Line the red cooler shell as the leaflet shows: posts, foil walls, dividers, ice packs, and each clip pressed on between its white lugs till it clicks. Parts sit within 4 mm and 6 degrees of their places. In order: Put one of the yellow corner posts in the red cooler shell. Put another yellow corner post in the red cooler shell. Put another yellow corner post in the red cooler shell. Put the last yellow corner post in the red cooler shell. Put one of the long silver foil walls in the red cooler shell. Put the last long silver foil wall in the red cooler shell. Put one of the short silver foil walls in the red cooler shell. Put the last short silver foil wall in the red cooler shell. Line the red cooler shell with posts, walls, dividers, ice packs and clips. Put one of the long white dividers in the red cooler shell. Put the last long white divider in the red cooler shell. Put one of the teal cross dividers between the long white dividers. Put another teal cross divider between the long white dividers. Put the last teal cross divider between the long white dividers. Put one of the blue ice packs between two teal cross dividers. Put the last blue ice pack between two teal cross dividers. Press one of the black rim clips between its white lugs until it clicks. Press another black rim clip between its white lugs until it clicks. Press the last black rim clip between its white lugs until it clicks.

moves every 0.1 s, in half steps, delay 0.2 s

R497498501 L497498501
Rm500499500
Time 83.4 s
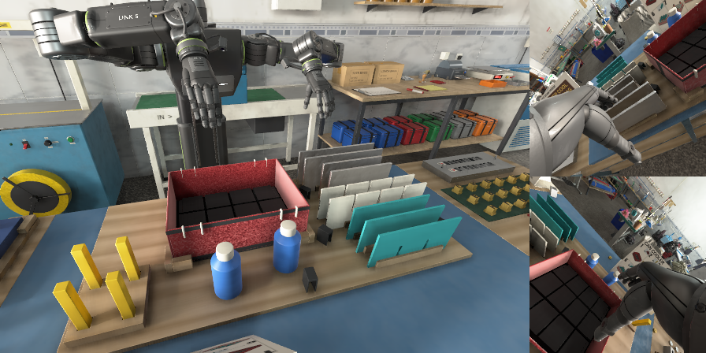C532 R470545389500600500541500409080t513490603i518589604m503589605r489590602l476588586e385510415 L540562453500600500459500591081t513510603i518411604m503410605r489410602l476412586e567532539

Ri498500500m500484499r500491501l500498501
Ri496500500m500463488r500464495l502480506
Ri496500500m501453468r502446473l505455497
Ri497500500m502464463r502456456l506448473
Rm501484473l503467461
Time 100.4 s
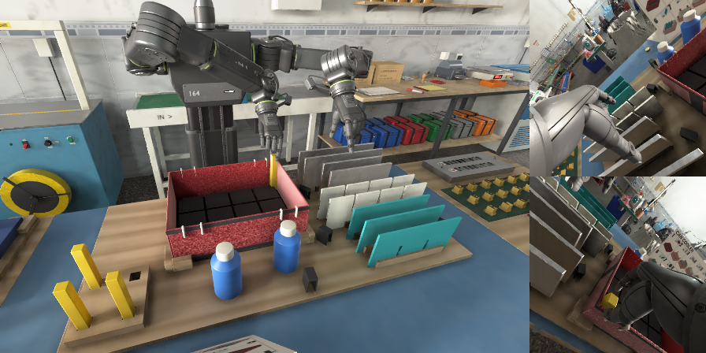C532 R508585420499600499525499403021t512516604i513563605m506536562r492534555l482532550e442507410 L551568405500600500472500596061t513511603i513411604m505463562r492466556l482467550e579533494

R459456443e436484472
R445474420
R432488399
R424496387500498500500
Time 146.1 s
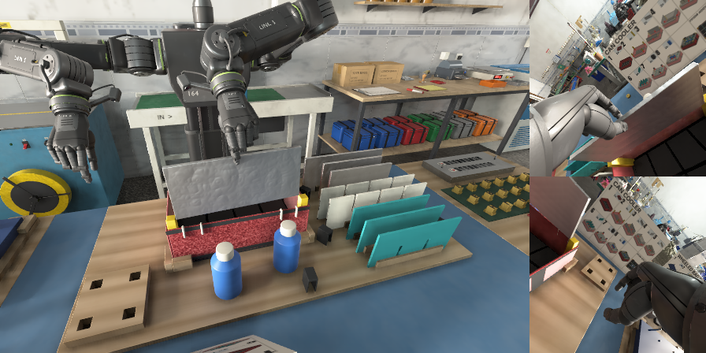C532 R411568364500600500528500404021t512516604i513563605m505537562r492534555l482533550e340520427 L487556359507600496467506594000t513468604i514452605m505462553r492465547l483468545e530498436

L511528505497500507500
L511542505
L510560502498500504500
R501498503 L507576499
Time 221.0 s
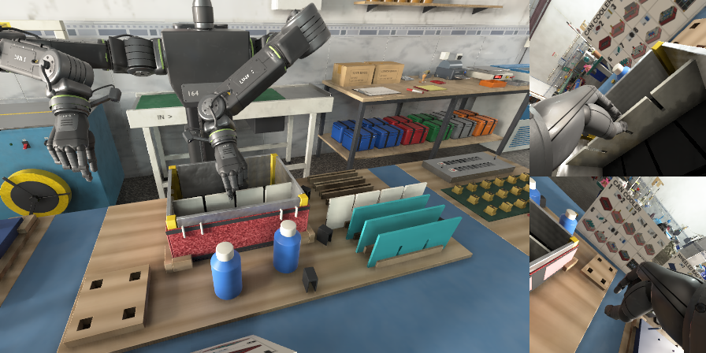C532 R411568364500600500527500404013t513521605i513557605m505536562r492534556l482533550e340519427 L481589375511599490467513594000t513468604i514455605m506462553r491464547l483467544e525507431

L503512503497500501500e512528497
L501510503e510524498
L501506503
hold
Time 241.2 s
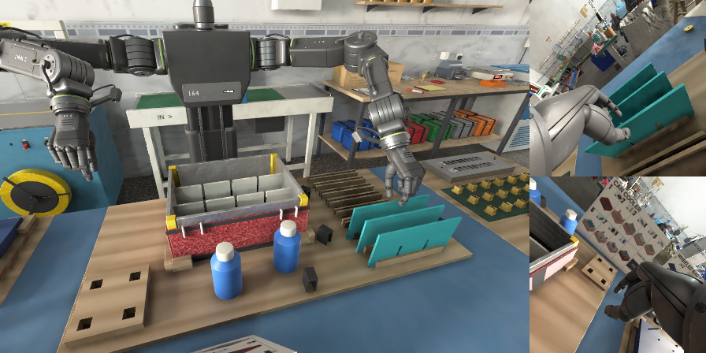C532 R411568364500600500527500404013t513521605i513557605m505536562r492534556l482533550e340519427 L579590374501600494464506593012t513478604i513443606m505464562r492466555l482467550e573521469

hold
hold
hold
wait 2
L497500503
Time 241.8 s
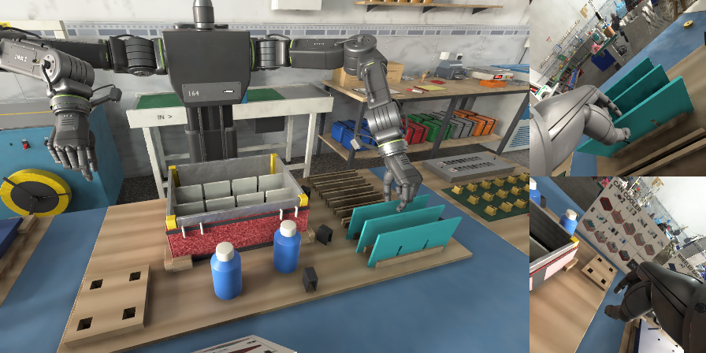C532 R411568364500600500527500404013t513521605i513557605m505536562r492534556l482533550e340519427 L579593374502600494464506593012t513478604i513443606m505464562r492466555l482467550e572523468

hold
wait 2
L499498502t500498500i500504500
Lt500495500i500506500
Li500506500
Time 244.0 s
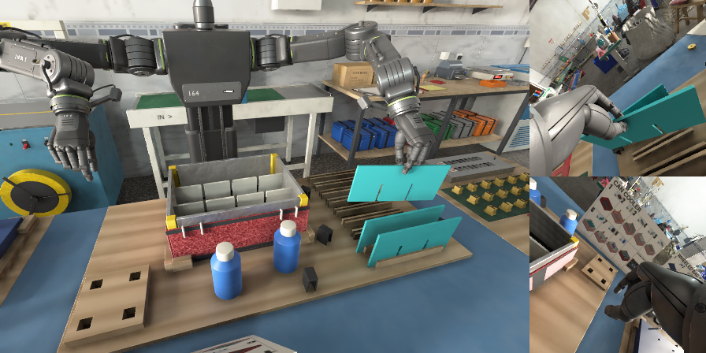C532 R411568364500600500527501404013t513521605i513557605m505536562r492534556l482533550e340519427 L578566374502600493464507593000t513468604i516456606m506464556r492467551l483467546e573514473

L425460507498532499500
L405478509498542499500m500499498r499499498l500499499e498490499
L388490508498546499500e497492497
L381496510498548499500e495492491
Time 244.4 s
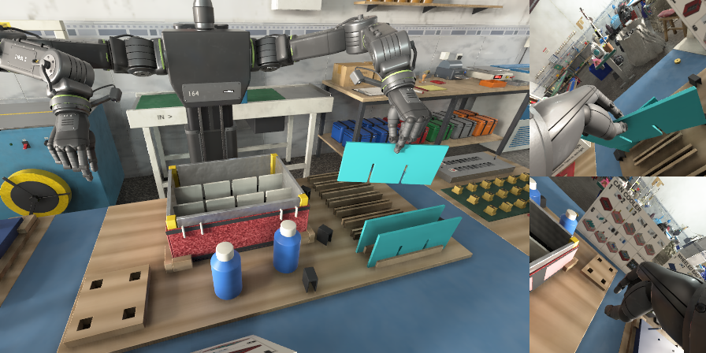C532 R411568364500600500527501404013t513521605i513557605m505536562r492534556l482533550e340519427 L569556374501600493475507597000t513469604i516456606m506464554r492467549l482467545e573510475

L376498510498550499500
L375500512498550499500t503488496r500499499l500499499
L373500511498550499500
L373500511498550499500
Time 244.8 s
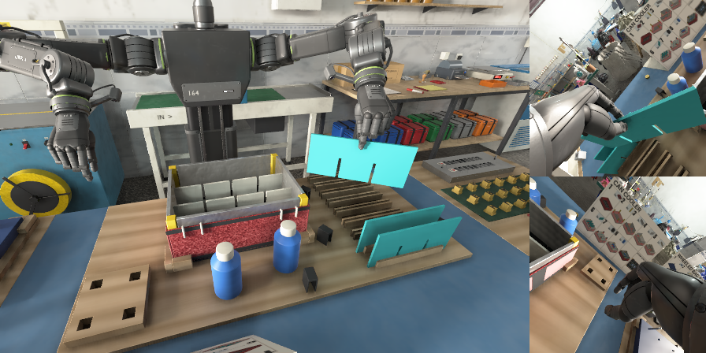C532 R411568364500600500527501404013t513521605i513557605m505536562r492534556l482533550e340519427 L550555375500600492502508600000t513469604i516456606m506463553r491466548l482466544e572509474

L373500511499550502500e481496464
L373500511499550502500e478496460
L374500509499550502500e474496454
L374500509498550499500t504489496r500499500e471500451
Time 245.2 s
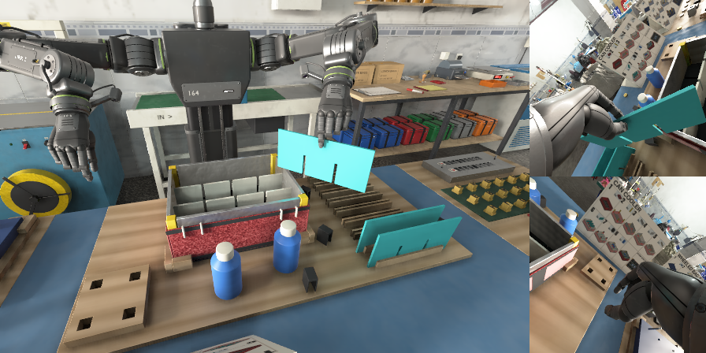C532 R411568364500600500527501404013t513521605i513557605m505536562r492534556l482533550e340519427 L529555376499600491529509595000t513468604i516456606m506463553r492465547l482465543e571508470

L374500509497548501500e468502447
L376500510497548501500e465504446
L375500512497548501500e460506441
L375500512498550499500e454508439
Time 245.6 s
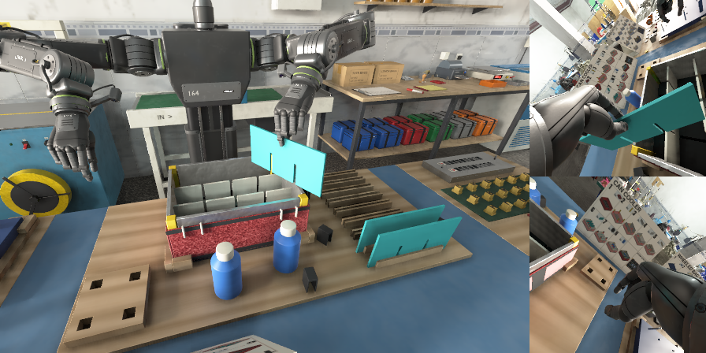C532 R411568364500600500527500404013t513521605i513557605m505536562r492534556l482533550e340519427 L511555377497600491552509585000t514469604i516456606m506463553r492464547l482465543e566508462

L376500510498550499500e449510437
L376500510497550501500
L378500511497548501500
L382498511497546501500
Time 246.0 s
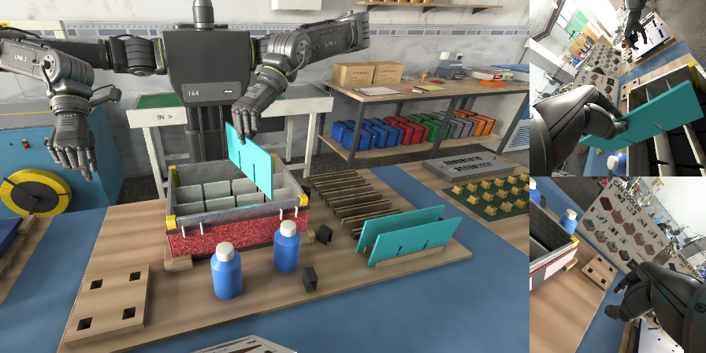C532 R411568364500600500527500404013t513521605i513557605m505536562r492534556l482533550e340519427 L488555378495600491575509565000t514469604i516456606m506463553r492464547l482465543e559508453

L396498510497542501500
L414500509497534501500
L442508508497524501500
L466514507500514500500
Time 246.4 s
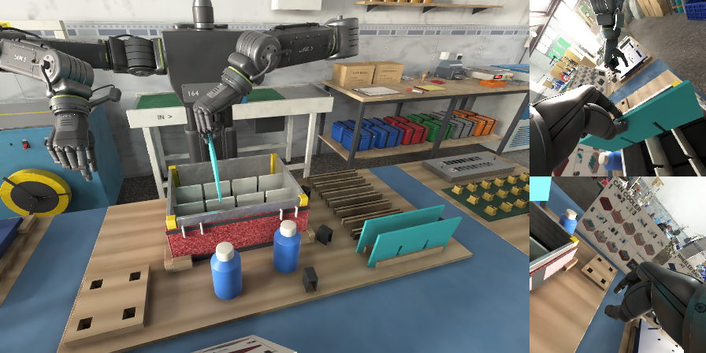C532 R411568364500600500527500404013t513521605i513557605m505536562r492534556l482533550e340519427 L469555379493599492589510544000t514469604i516456606m506463553r492464547l482465543e549511442

L485512504
hold
hold
hold
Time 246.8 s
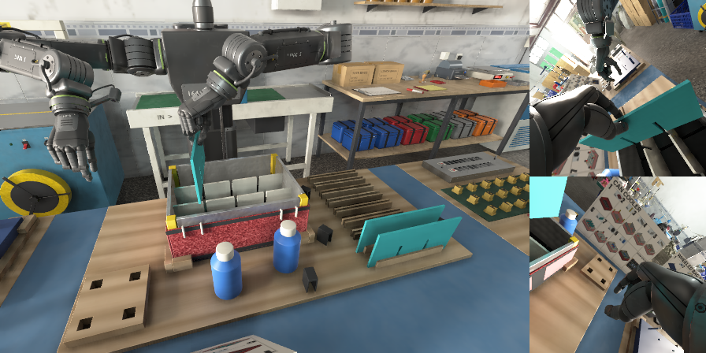C532 R411568364500600500527500404013t513521605i513557605m505536562r492534556l482533550e340519427 L463557379493599492593510536000t514469604i516456606m506463553r492464547l482465543e545514438

L500500504t504488496
Le498496499
hold
hold
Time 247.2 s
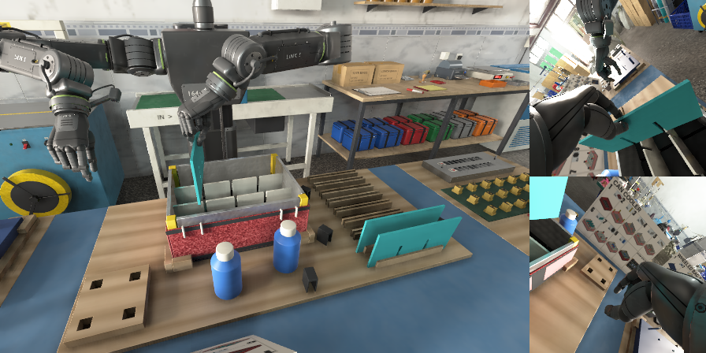C532 R411568364500600500527500404013t513521605i513557605m505536562r492534556l482533550e340519427 L463557379493599493593510536000t514469604i516456606m506463553r492464547l482465543e544514438

hold
Ll501501501
hold
hold
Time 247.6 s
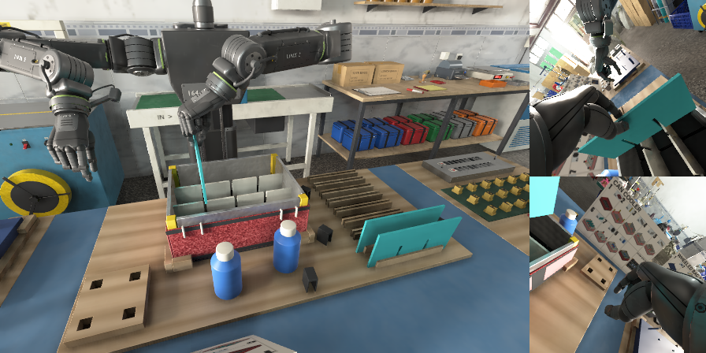C532 R411568364500600500527501404013t513521605i513557605m505536562r492534556l482533550e340519427 L463558379493599493593510536000t515469604i516456606m506463553r492464547l482466543e544514438

Ll501501501
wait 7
L503498503
hold
hold
L503498503
hold
hold
L503498503493502501500
L504500506488506502500
L504506506
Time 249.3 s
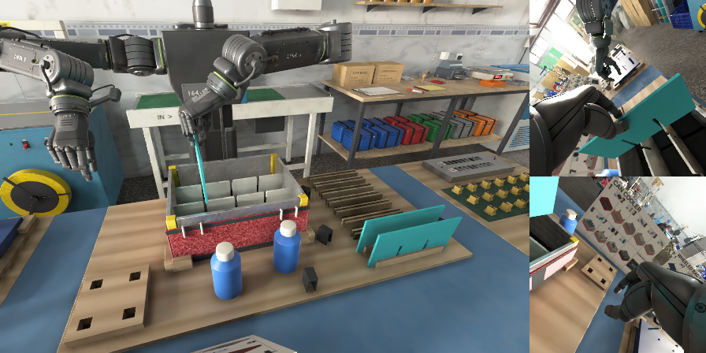C532 R411568364500600500527500404013t513521605i513557605m505536562r492534556l482533550e340519427 L463557379493599492593510536000t515469604i516456606m506463553r492464547l483467544e544514438

L503512503
L503518503
L501520503
L499518506
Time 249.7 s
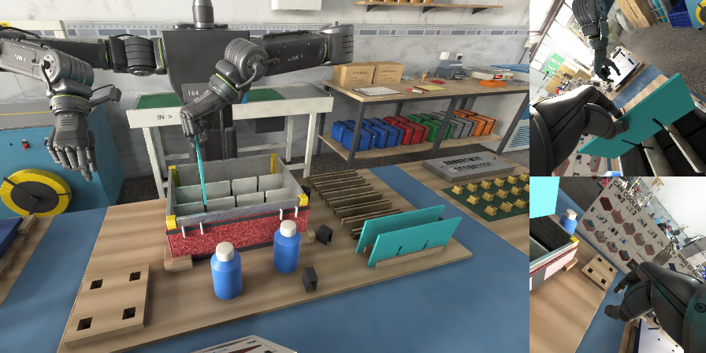C532 R411568364500600500527500404013t513521605i513557605m505536562r492534556l482533550e340519427 L464558380492599488594512533000t515469604i516456606m506463553r492464547l483467544e546515439

L501512509
L501510509
L502508505
L502512501504500502500
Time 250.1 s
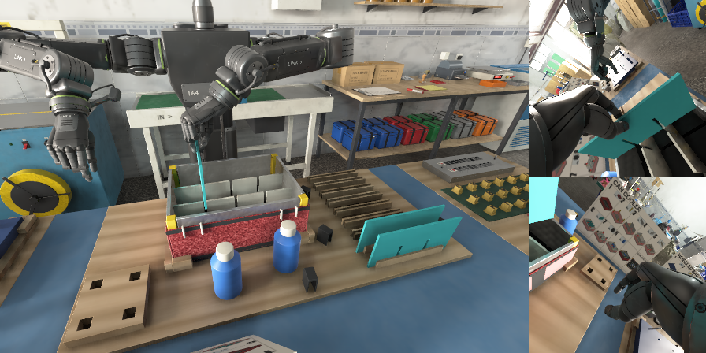C532 R411568364500600500527501404013t513521605i513557605m505536562r492534556l482533550e340519427 L463562380492599488594512533000t515469604i516456606m506463553r492464547l483467544e546516439

L502516496507500503500
L502520494507500503500
L504522495506500502500
L503526497e495512496
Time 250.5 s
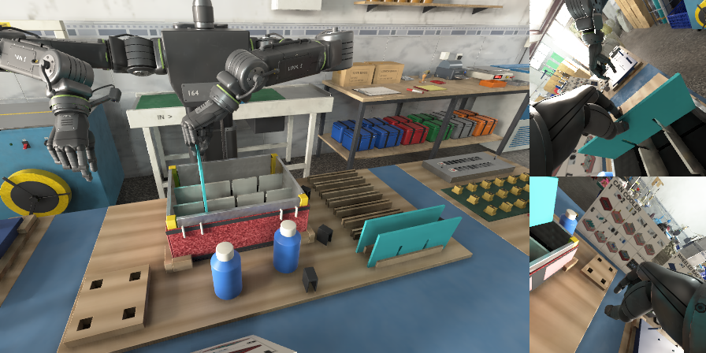C532 R411568364500600500527500404013t513521605i513557605m505536562r492534556l482533550e340519427 L463563380491599490594512533000t515469604i516456606m506463553r492464547l483467544e546518438

L503530499502500501500
L503542499
L503554499
L503556499
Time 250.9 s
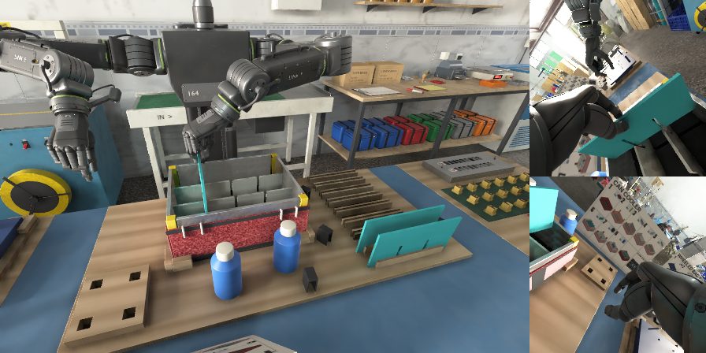C532 R411568364500600500527500404013t513521605i513557605m505536562r492534556l482533550e340519427 L464569379490599492593512534000t515469604i516456606m506463553r492464547l483467544e545520438

L502550501
L501542503
L500538504
L499542506
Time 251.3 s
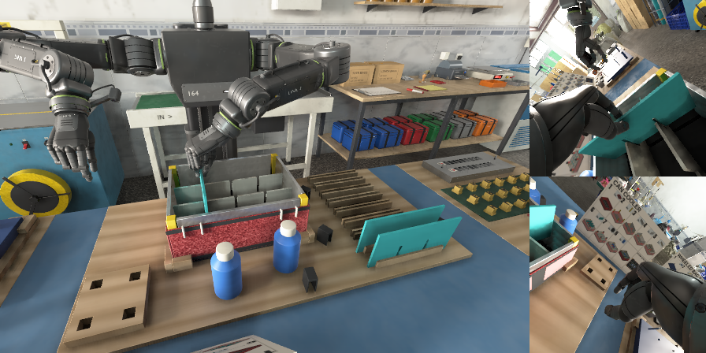C532 R411568364500600500527500404013t513521605i513557605m505536562r492534556l482533550e340519427 L464577378490599493593512533000t515469604i516456606m506463553r492464547l483467544e545525437

L499544506
L499542506498500499500e496518498
L502536505e496514498
L503532503
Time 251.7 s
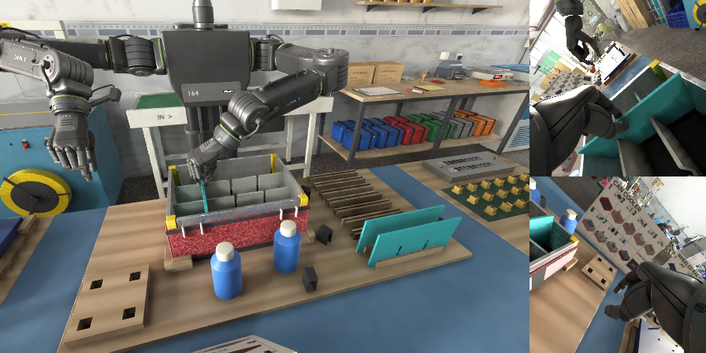C532 R411568364500600500527500404013t513521605i513557605m505536562r492534556l482533550e340519427 L464585379490599493593512533000t515469604i516456606m506463553r492464547l483467544e544529437

L501526503500500500500
L501524503
L502520501
hold
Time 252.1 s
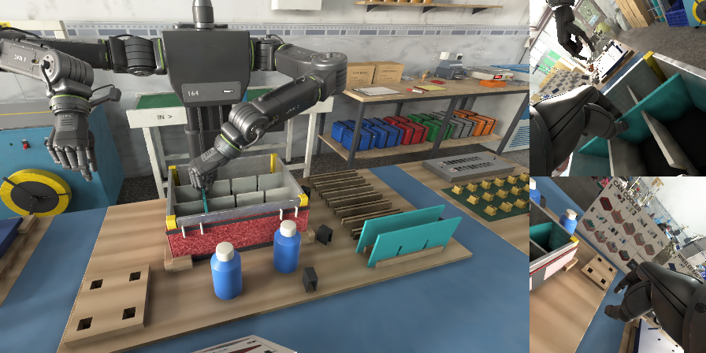C532 R411568364500600500527500404013t513521605i513557605m505536562r492534556l482533550e340519427 L464590379490599492594512533000t515469604i516456606m506463553r492464547l483467544e544531436

hold
hold
hold
L501500503t501494498i500506498
Lt500501500i500501500
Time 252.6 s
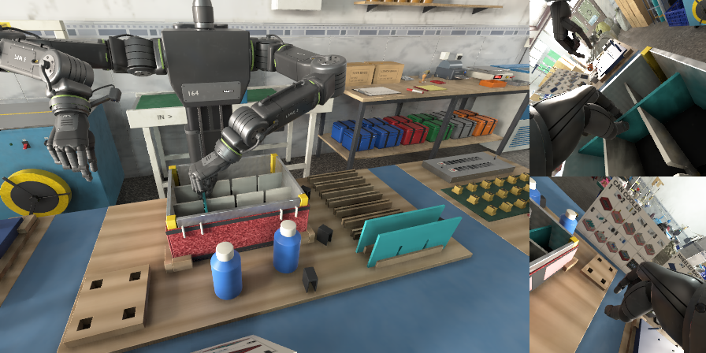C532 R411568364500600500527500404013t513521605i513557605m505536562r492534556l482533550e340519427 L464592378490599492594512533000t515469604i516456606m506463553r492464547l483467544e543533436

Li500499500
Lt500502500i500499500
Lt500502500i500498499
Lt500502500i500496500
Lt499508500i499485499m500501504r500500501l500500501
Lt499510500i498480499m500501506r500502505l499500503
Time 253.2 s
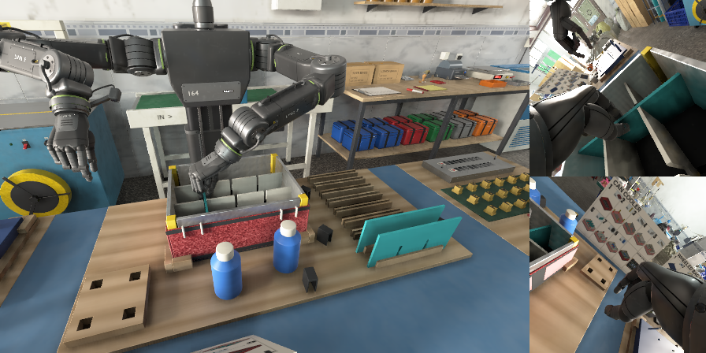C532 R411568364500600500527500404013t513521605i513557605m505536562r492534556l482533550e340519427 L464592378490599492594512533000t515472605i516456606m506463553r492464547l483467544e543533436

Lt498506500i497488498m500501507r500501504l500500503
Lt499500500i498497499m500500505
Lt499498500m500500504r500500502l501501502
Li499503501l500500501
